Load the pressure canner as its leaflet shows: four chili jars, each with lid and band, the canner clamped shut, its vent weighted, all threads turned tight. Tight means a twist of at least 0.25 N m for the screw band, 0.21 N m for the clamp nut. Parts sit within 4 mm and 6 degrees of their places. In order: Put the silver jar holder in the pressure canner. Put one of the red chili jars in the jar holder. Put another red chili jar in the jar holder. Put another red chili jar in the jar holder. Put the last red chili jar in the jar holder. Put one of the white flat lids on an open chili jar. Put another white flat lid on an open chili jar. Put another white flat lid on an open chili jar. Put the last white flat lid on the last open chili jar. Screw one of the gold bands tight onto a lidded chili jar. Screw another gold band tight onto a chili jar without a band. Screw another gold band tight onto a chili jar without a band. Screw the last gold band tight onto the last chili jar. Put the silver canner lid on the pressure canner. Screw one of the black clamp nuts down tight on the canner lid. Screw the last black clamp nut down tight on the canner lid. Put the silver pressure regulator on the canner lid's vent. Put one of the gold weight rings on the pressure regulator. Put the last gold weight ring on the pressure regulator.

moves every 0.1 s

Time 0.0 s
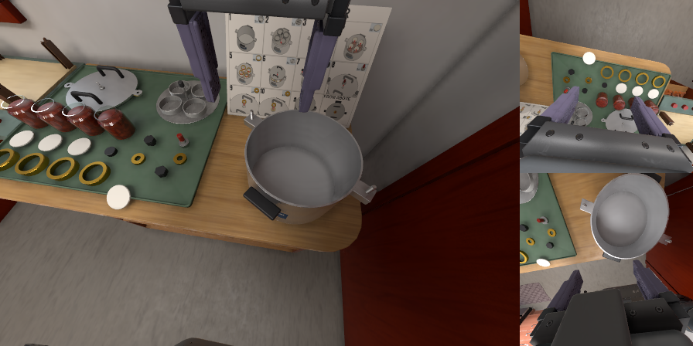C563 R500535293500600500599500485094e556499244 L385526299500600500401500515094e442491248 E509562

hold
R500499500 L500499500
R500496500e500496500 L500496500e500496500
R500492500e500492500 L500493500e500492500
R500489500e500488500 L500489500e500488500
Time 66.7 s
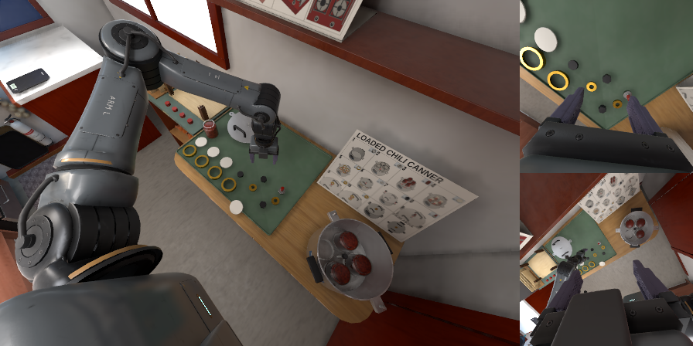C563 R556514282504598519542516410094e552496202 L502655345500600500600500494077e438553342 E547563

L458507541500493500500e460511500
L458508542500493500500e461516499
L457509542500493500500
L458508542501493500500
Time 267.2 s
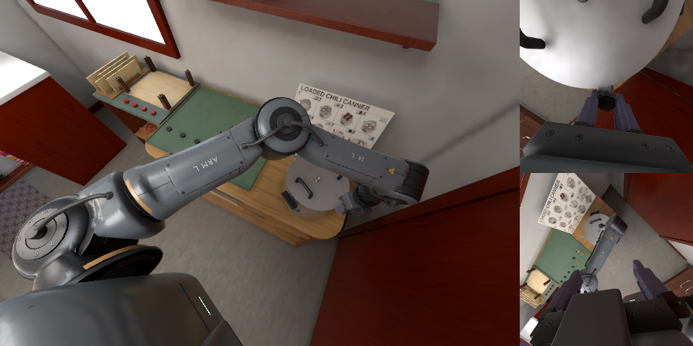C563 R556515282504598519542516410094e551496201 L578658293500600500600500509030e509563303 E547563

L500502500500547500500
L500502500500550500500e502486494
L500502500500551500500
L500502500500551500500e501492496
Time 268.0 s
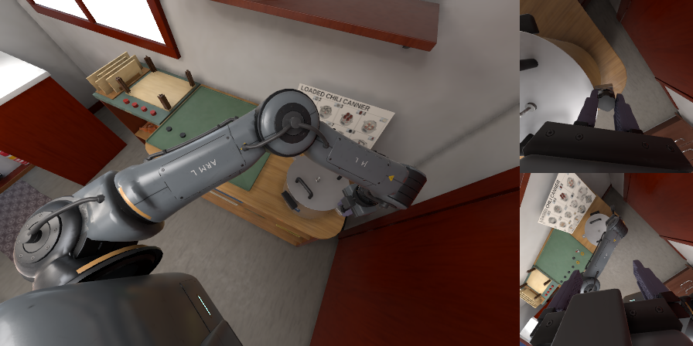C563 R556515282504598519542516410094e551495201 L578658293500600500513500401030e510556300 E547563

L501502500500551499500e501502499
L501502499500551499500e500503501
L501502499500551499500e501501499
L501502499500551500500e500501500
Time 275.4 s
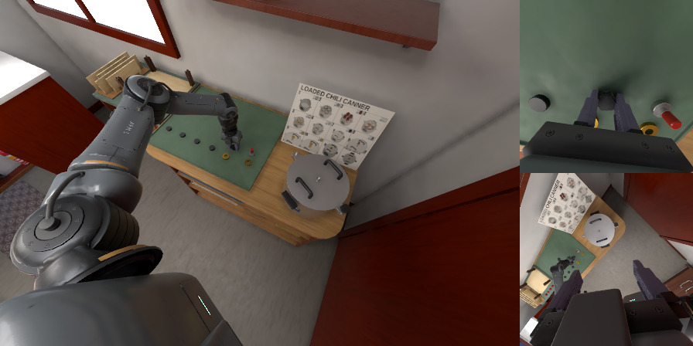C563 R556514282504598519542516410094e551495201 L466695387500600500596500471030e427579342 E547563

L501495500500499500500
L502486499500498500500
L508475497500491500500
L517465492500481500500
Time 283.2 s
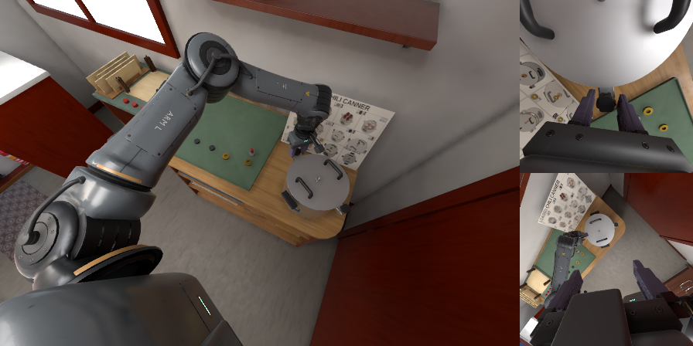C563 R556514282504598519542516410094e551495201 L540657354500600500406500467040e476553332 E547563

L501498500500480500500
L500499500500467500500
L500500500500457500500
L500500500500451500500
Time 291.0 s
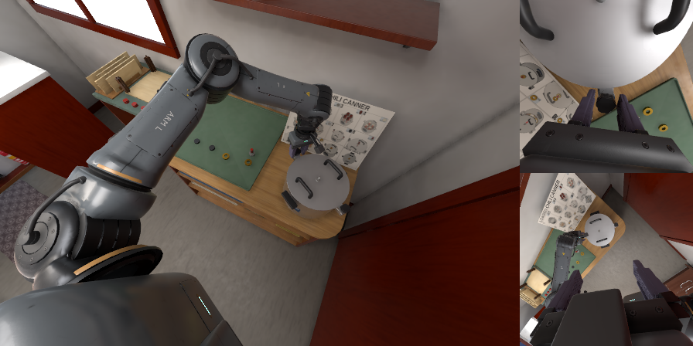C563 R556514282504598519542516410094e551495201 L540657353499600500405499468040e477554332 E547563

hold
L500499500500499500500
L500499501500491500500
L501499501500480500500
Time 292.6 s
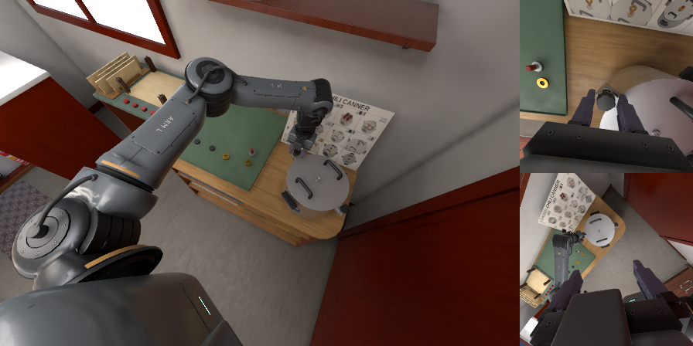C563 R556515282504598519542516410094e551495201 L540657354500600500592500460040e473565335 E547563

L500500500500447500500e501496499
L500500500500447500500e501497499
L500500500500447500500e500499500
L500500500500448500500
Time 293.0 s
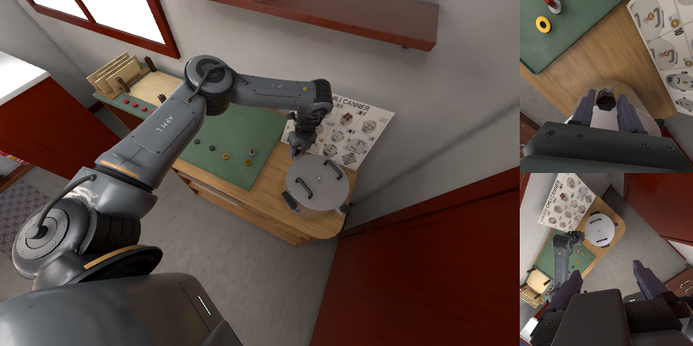C563 R556515282504598519542516410094e551495201 L540657354500600500592500539040e473564335 E547563

L500500499500448500500e499500501
L500500500500447500500e501498499
L500500500500447500500e501498499
L500500500499447500500e501500499
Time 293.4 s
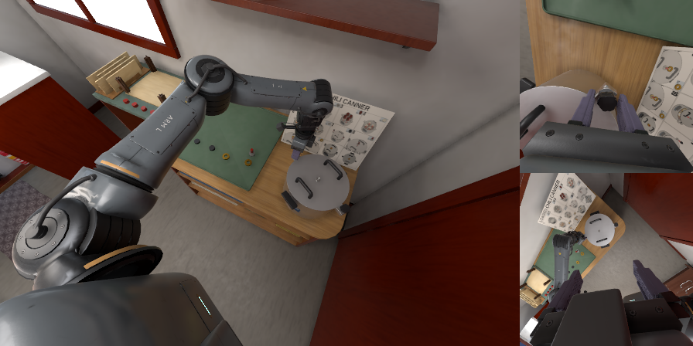C563 R556515282505598519542516410094e551495201 L540657354500600500544500590040e473564335 E547563

L500499500500447500500e500499500
L500500500500447500500e500500500
L500501500500447500500e500502500
L500501500500447500500e500500500
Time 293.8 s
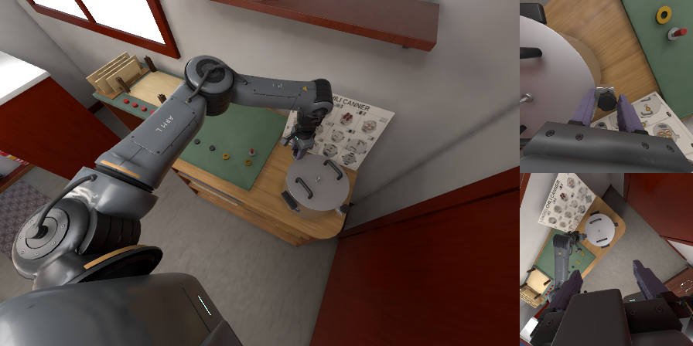C563 R556515282504598519542516410094e551495201 L540657354500600500455500589040e473564335 E547563

L500500499500451500500
L500499500500457500500
L499500500499467500500e500502499
L500500500500477500500e501494500
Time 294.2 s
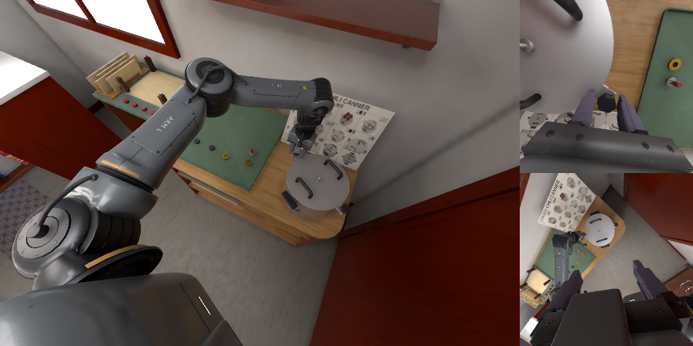C563 R556515282504598519542516410094e551496201 L540657354500600500413500550040e473566336 E547563

L501500501500488500500
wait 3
L500500500500500500460
hold
hold
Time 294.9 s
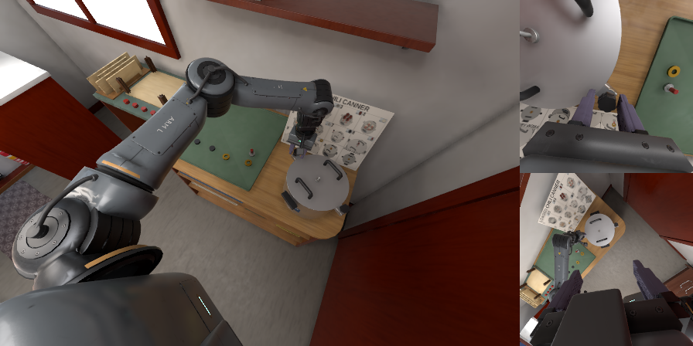C563 R556515282504598519542516410094e551495201 L540658354500600500410500544040e473565335 E547563

hold
hold
hold
L501500499500502499500
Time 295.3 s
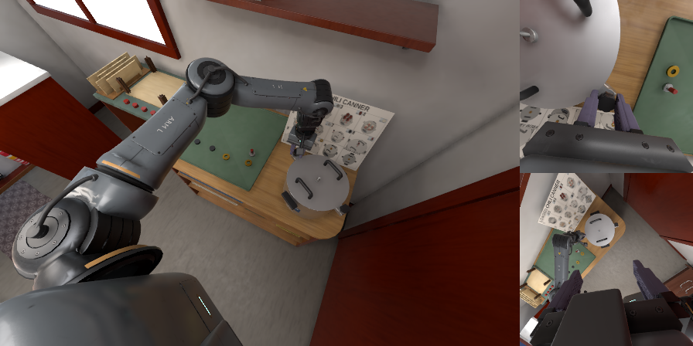C563 R556515282504598519542516410094e551495201 L540658354500600500410500544030e473565335 E547563

L501500499500510499500
L501501499500521500500
L501501499500534500500e501490499
L501501499500544500500
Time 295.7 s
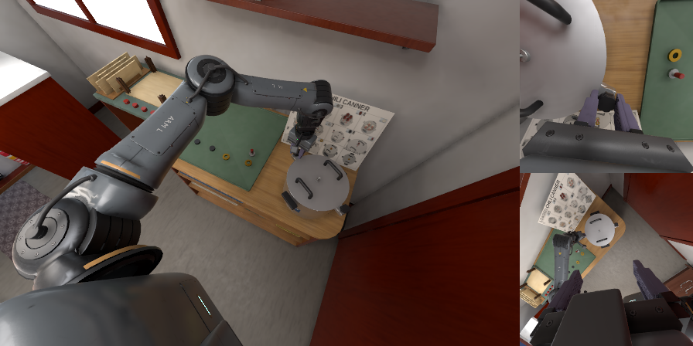C563 R556515282504598519542516410094e551496201 L540658354500600500422500563030e474563335 E547563

L501501499500550500500
L501501499500552500500
L501501499500553500500e503488497
L501501499500553500500e502492498
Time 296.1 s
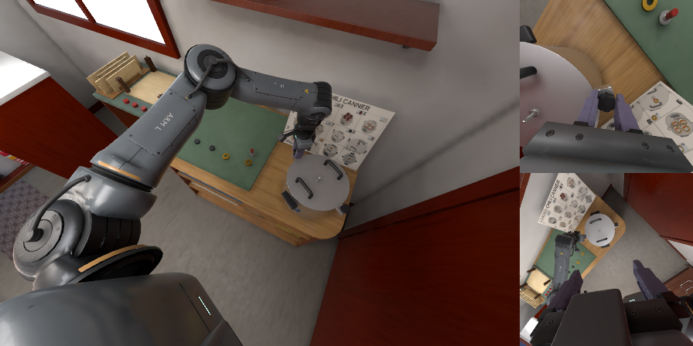C563 R556515282504598519542516410094e551495201 L540657354500600500497500600030e475558334 E547563

L501501499500554500500e500500500
L501501498499554500500
L501501498499553500500e500500500
L501501498500553500500
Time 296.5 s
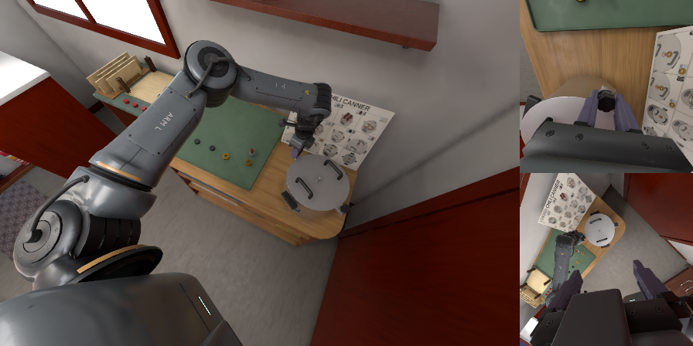C563 R556515282504598519542516410094e551495201 L540657354500600500563500577030e475557334 E547563

L501501498500553500500e502500499
L501501498499553500500e499504501
L501501498499554500500
L500501498500554500500e502499499
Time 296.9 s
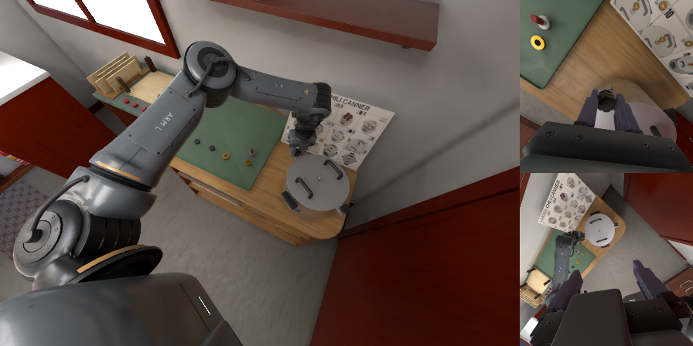C563 R556515282504598519542516410094e551495201 L540657354500600500600500497030e475557334 E547563

L500501498500553500500e501503500
L500501498500553500500e501503500
L500501498500553500500e502500499
L500501498500553500500e501502500
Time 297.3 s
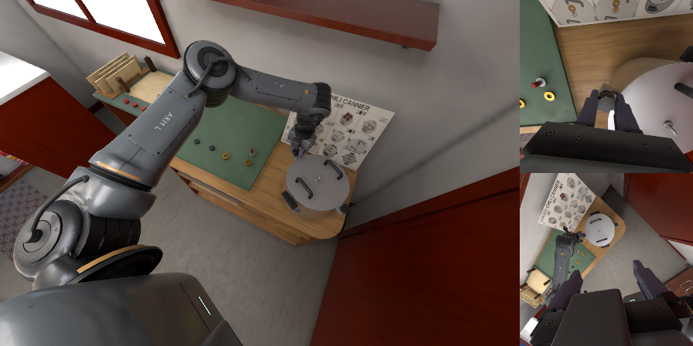C563 R556515282504598519542516410094e551495201 L540657354500600500567500426030e475557334 E547563

L500501498500553500500
L500501499500553500500e502500499
L500501499500553500500e500501500
L500501499500553500500e500501500
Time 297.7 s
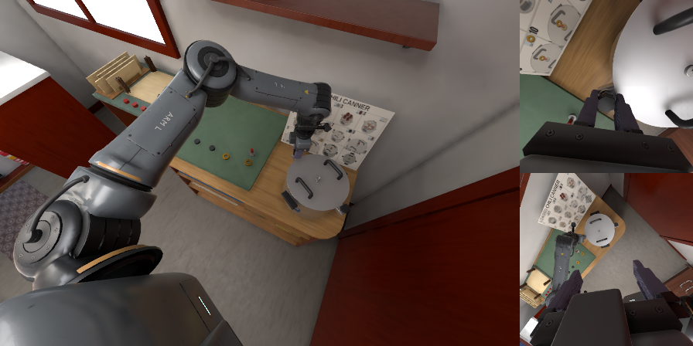C563 R556515282504598519542516410094e551495201 L540657354500600500502500400030e475557334 E547563

L500501499500553500500e500500500
L500501499500553500500e500500500
L500501499500549500500e500500500
L500501499500544500500
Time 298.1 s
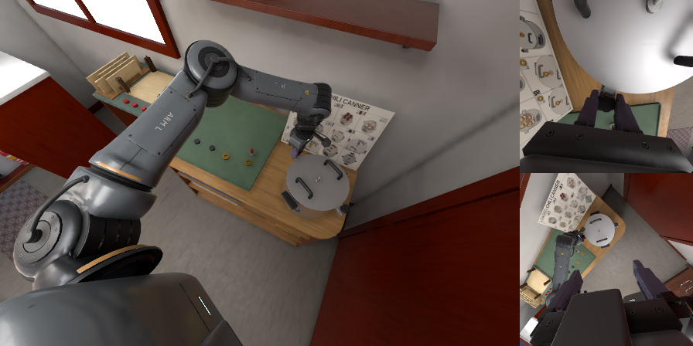C563 R556515282504598519542516410094e551495201 L540657354500600500429500429030e475557334 E547563

L500501499500534500500
L500501499500522500500
L500501499500511500500
hold
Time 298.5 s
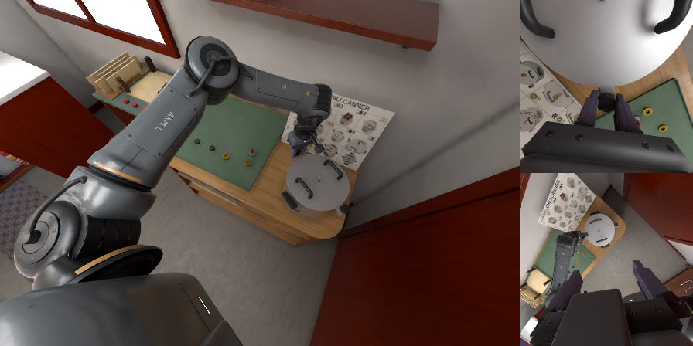C563 R556515282504598519542516410094e551495201 L540657354500600500405500467030e476555333 E547563

hold
L500501499500500500510
hold
hold
hold
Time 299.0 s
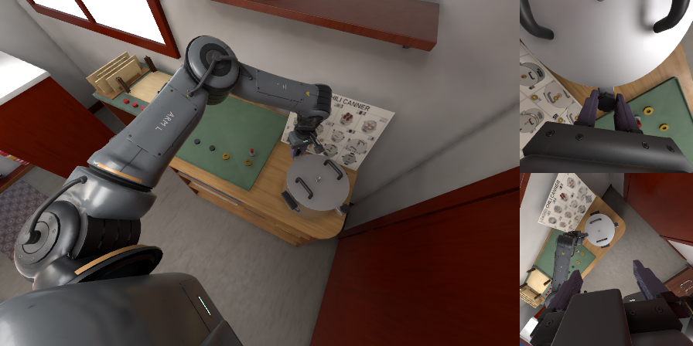C563 R556515282504598519542516410094e551495201 L540657354500600500405500468030e476555333 E547563

hold
hold
L500499501501498500500
L500499501500491500500
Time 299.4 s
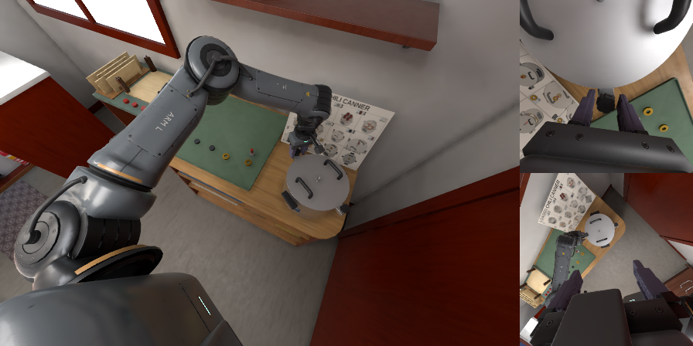C563 R556515282504598519542516410094e551495201 L540658353500600500406500467040e476555333 E547563

L501499500500481500500
L500499500500469500500
L500500500500459500500
L500500501500454500500
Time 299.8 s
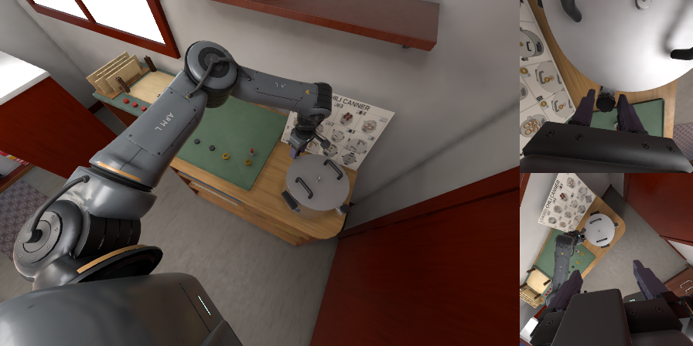C563 R556515282504598519542516410094e551495201 L540657354500600500429500429040e475558334 E547563

L500500500500451500500
L500500500501450500500
L500500500500450500500
L500500500500450500500
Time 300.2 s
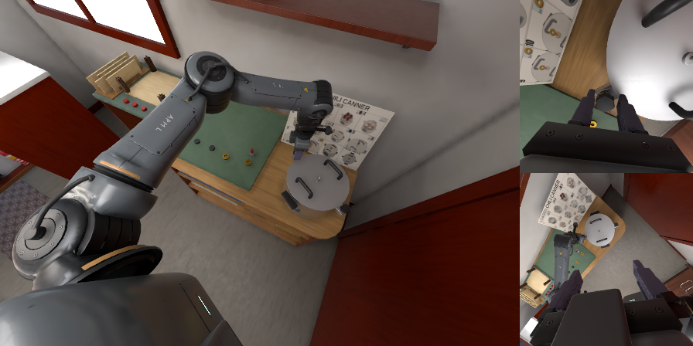C563 R556515282504598519542516410094e551495201 L540657353500600500488500401040e473563335 E547563

L500500500500449500500e498504502
L500501500500449500500
L500500500500450500500e501498498
L499501500500450500500
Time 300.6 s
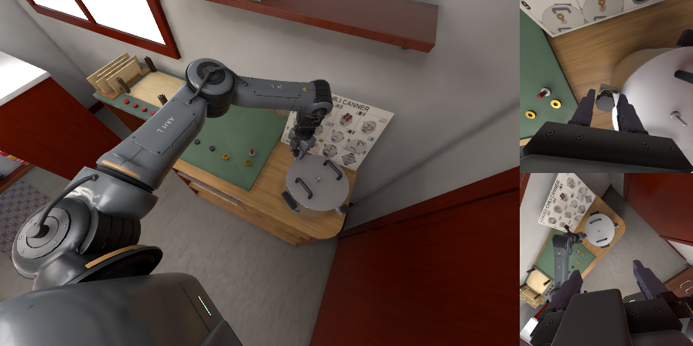C563 R556515282505598519542516410094e551495201 L540658354500600500568500427040e473565335 E547563

L500499500500450500500e500500499
L500500500500449500500
L501499500500449500500e501499499
L499500500500450500500e501496499
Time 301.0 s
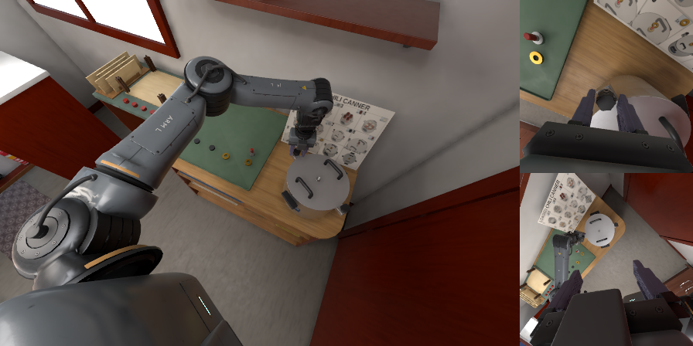C563 R556514282504598519542516410094e551495201 L540657354500600500600500496040e473564336 E547563

L500500500500451500500e501496499
L500501500500453500500
L500500500500458500500e501500499
L500499500500469500500
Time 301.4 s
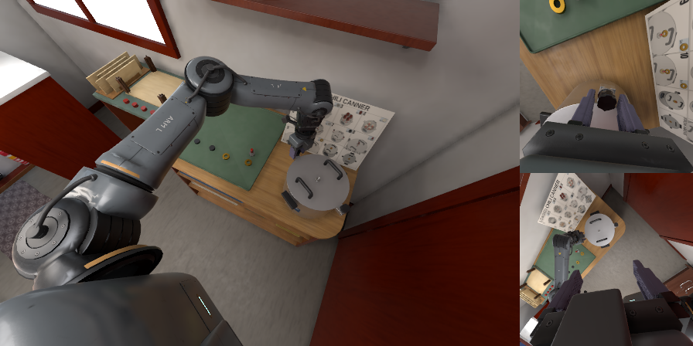C563 R556515282504598519542516410094e551495201 L540658354500600500578500562040e473564335 E547563

L500499500500480500500
L499501500499489500500
hold
hold
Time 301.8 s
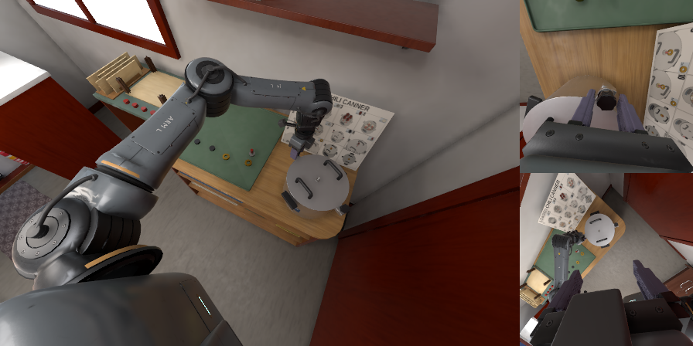C563 R556515282504598519542516410094e551495201 L540658354500600500565500576040e473565336 E547563

hold
L500500500500500500460
hold
hold
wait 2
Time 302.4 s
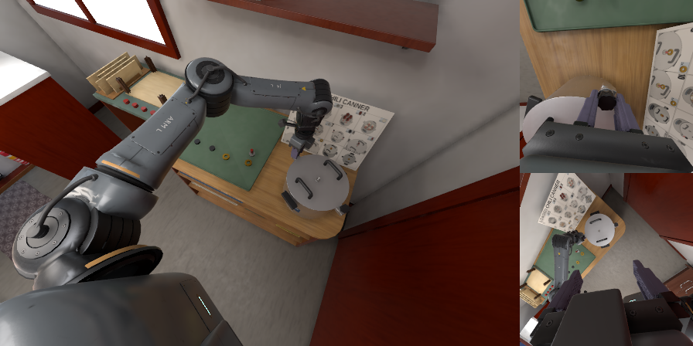C563 R556515282504598519542516410094e551495201 L540658354501600500565500576030e473565336 E547563

hold
L500501499500506501500
L500502499500515500500
L500502499500525500500
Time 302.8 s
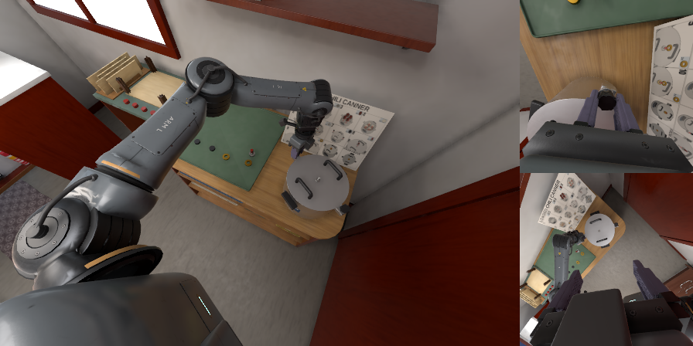C563 R556515282504598519542516410094e551495201 L540658354500600500572500569030e473565335 E547563

L500502499500536500500
L500502499500544500500e502488498
L500502499500549500500
L500502500500551500500
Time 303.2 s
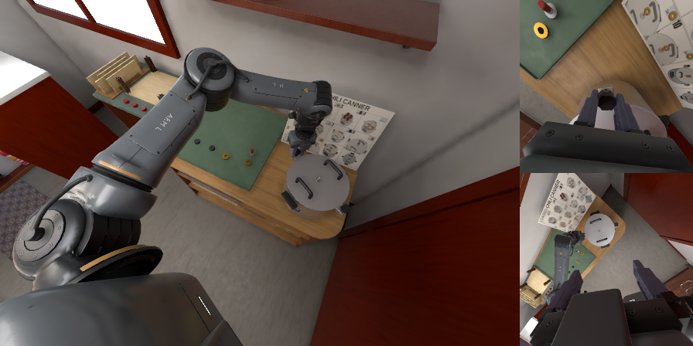C563 R556515282504598519542516410094e551495201 L540657354500600500599500513030e474560334 E547563

L500502500500551500500
L500502500500551500500e503495498
L501502500500551500500e502500499
L501502500500551500500
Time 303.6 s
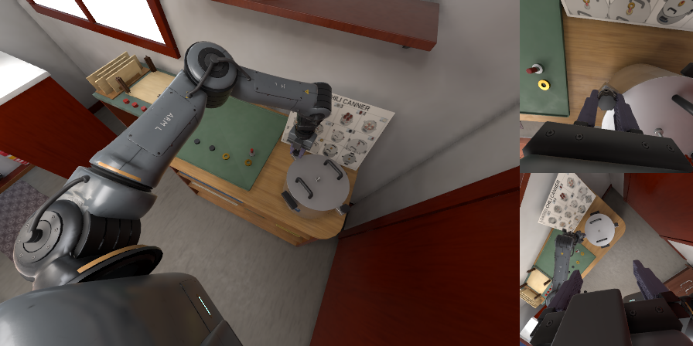C563 R556515282504598519542516410094e551495201 L540657354500600500580500440030e475557334 E547563

L501502500500551499500e500500500
L501502499500551499500e499502501
L501502499500551499500e501502500
L501502499500552500500e500501500
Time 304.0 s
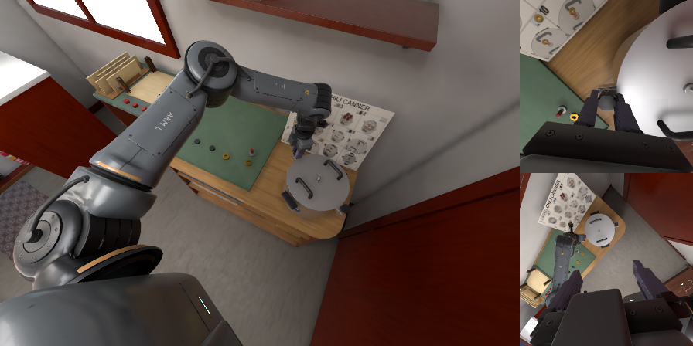C563 R556515282504598519542516410094e551495201 L540658354500600500516500401030e475557334 E547563

L501502499500552500500e500501500
L501502499500552500500e501503500
L501502499500552500500
L501502499500550500500e500500500
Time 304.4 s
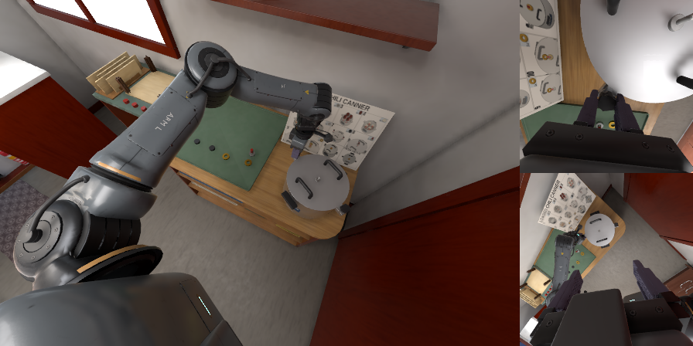C563 R556515282504598519542516410094e551495201 L540657354500600500443500418031e475557333 E547563

L500502499499547500500
L500501499499539500500
L500501500500528500500
L500501500500518500500
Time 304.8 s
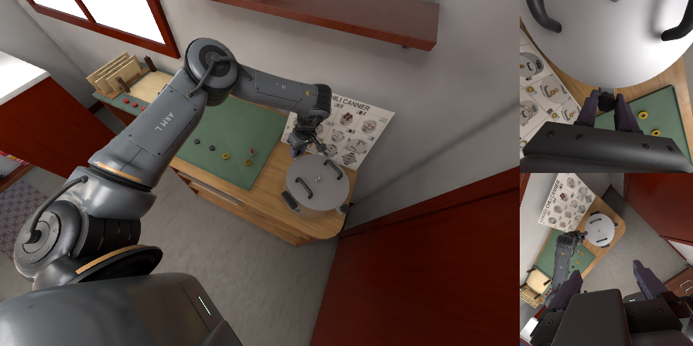C563 R556515282504598519542516410094e551495201 L540658354500600500408500460031e476555333 E547563

L500501499500509500500
hold
L500501500
hold
L500501500500502500510
hold
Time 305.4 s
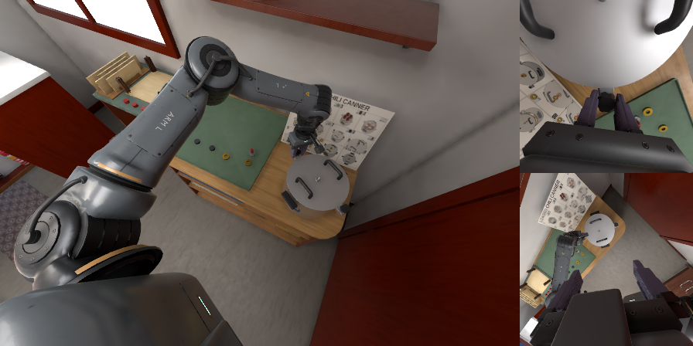C563 R556515282504598519542516410094e551495201 L540658354500600500406500467030e476555333 E547563

L500501500500501500500
hold
hold
hold
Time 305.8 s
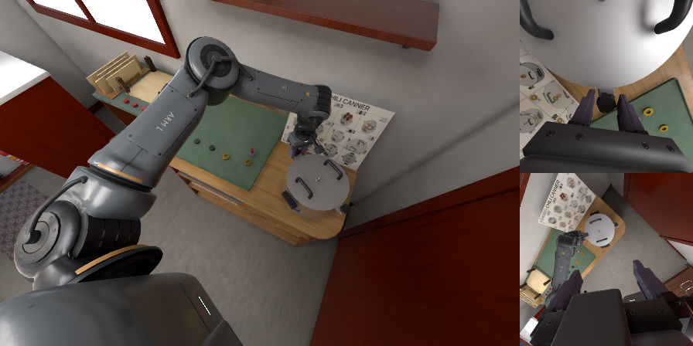C563 R556515282504598519542516410094e551495201 L540658354500600500405500468040e476555333 E547563

L500494500
L500485500500499500500
L495476503500494500500
L487470507500489500500
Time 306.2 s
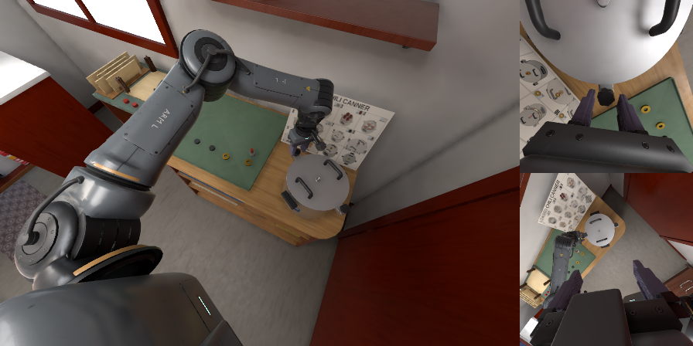C563 R556515282504598519542516410094e551495201 L539652354500600500407500464040e474552333 E547563

L474482513500482500500
L463509519500473500500
L455528522500467500500
L454533523500466500500e461528516
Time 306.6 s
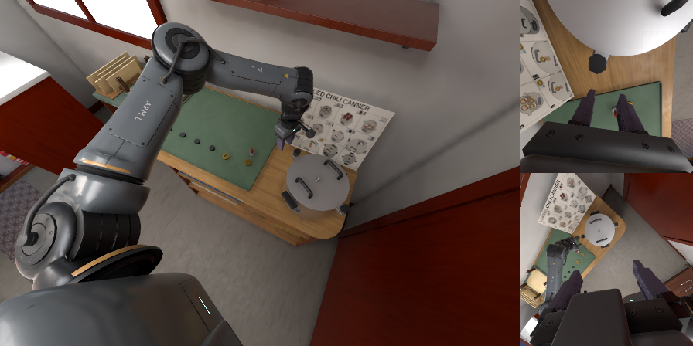C563 R556515282504598519542516410094e551495201 L524653362500600500427500432040e460553339 E547563

L454533523500466500500
L453534523500466500500
L455533523500467500500
L458531522500468500500
